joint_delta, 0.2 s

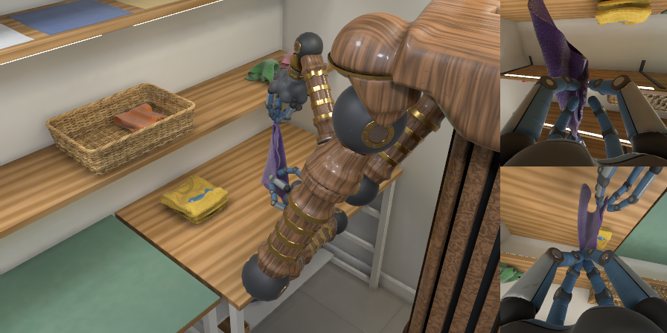R joints -63 34 60 129 -33 -116 -80, 628 -140 464, 40 0 -91, 49 85 21, 0, tips 0 -11 177, 11 -4 180, -1 8 179, -9 -2 180. L joints 47 27 -129 95 -70 -68 57, 589 -93 249, 98 -21 -5, 11 70 -71, 33, tips 0 26 179, 26 0 179, 0 -27 179, -26 0 179. Torso joints 580. Base. Camera -294 917 1196, 59 -59 -55, -72 -69 -3

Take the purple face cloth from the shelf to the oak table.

R500500500500500500500499t500527480i453504460m501455461r545502459 L500500500500500500500501t500500500i501500500m500500500r500500500 B500500500
